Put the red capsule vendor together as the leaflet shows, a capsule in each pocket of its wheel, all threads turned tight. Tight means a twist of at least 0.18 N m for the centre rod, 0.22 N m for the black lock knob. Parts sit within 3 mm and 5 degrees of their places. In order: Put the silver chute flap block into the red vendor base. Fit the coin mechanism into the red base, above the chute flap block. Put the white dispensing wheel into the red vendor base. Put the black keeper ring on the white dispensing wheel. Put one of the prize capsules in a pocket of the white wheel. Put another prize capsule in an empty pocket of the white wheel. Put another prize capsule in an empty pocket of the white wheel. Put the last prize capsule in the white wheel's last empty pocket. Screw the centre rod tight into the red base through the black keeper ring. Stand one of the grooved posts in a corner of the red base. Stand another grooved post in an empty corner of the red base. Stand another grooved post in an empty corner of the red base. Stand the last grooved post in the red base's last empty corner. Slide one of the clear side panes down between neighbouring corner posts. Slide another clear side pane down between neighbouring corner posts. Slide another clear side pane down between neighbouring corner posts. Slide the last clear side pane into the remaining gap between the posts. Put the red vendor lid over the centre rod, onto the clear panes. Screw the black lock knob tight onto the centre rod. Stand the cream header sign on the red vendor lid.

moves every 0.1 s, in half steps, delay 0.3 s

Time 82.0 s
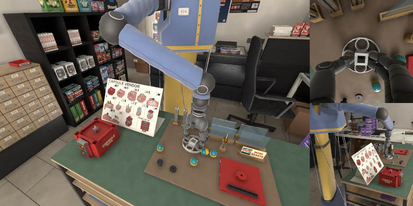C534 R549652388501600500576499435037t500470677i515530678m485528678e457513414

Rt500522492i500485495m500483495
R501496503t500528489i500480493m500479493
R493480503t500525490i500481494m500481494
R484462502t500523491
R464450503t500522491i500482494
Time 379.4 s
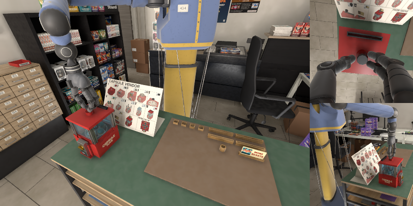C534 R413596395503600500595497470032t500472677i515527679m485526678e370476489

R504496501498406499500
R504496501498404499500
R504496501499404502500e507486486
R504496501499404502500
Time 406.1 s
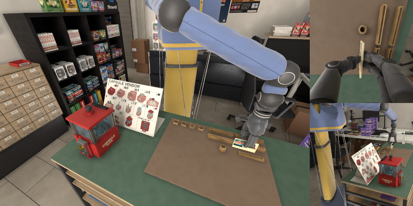C534 R604635369503600507539492592000t500489676i515510678m485510678e513501406

R381462526e381468509
R382464529502502501500e385472514
R381464526e385468521
R381464526
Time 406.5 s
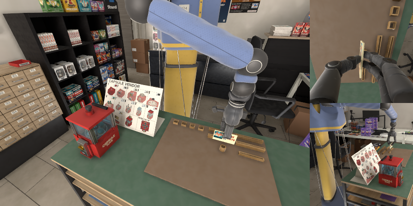C534 R578626375504600507540492591000t500489676i515510678m485510678e484492405

R381464526503502502500
R381464526
R381466526502502501500e393472541
R381464526e394468547
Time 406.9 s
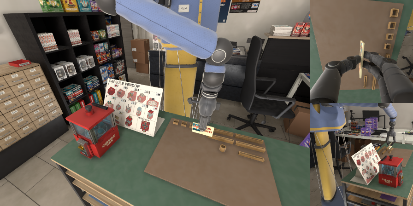C534 R551618380504600506541492591000t500489676i515510678m485510678e457485410

R380464528
R382460525502502501500
R383466527e402474564
R384462526502502501500e405470569
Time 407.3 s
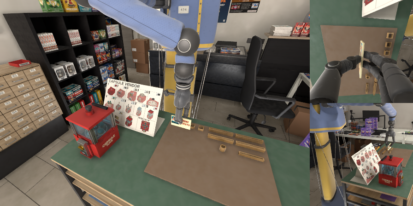C534 R525611386504600507542492590000t500489676i515510678m485510678e432478420

R384464526e410472572
R383464527502502501500
R382462525
R381464526
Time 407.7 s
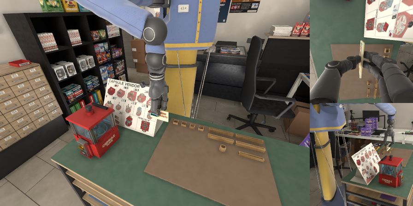C534 R498603392504600507543492590000t500489676i515510678m485510678e410472436

R383464527502502501500e431484584
R384464526e435482586
R384466526e438490589
R384466526501502503500e443496589
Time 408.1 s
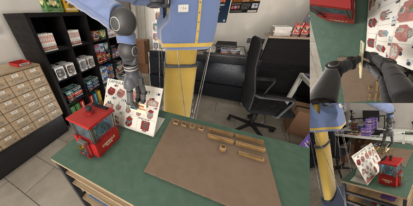C534 R472596397505600507544492589000t500489676i515510678m485510678e391468455

R386472527e450500585
R393480527e458504578
R409490521e468508563
R428502517e481508543
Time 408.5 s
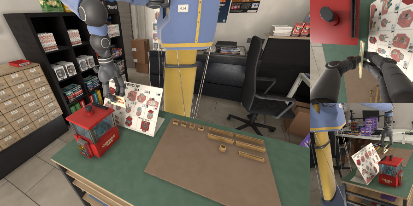C534 R445588403505600507545492589000t500489676i515510678m485510678e377465475

R454512510
R475514505
R491512503
R499510504
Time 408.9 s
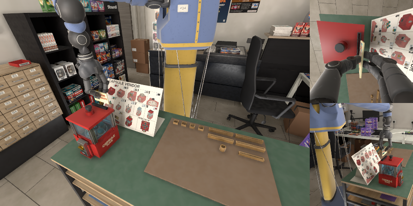C534 R424587408505600507545491589000t500489676i515510678m485510678e370466490

R502504504
hold
hold
hold
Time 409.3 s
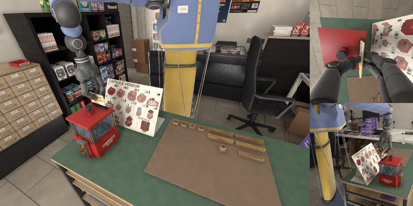C534 R421590408504600508546491589000t500489676i515510678m485510678e369467491

hold
hold
R506498502
hold
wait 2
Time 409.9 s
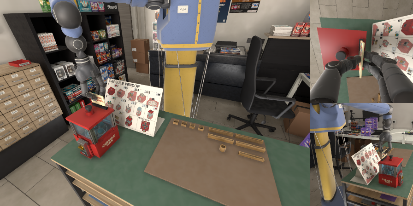C534 R421591408504600507546492589000t500489676i515510678m485510678e369467491

hold
R503496502
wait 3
R503496502501500503500
R504498501504498508500
R504500501505498511500
R504504501
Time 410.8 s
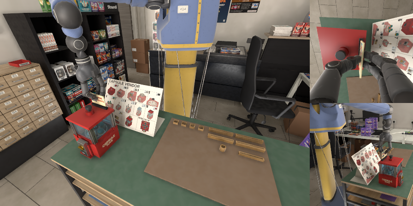C534 R421591408504600507546492589000t500489676i515510678m485510678e369467491

R503508502
R503504502502500501500
R506500502500500500500
R503500502498500496500
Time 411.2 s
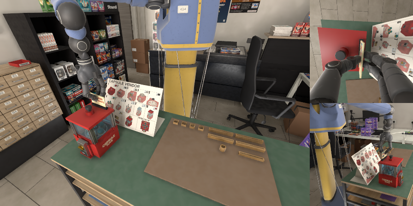C534 R421592408499599510545492589000t500489676i515510678m485510678e371466486

R501500503496500492500
R498502503496500492500
R499504504496500495500
R502506504498500496500
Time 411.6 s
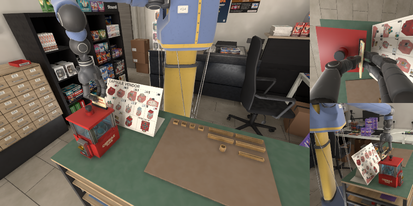C534 R422593408500600510545491589000t500489676i515510677m485510678e371467486

R503506502
R502506501
hold
R503496502
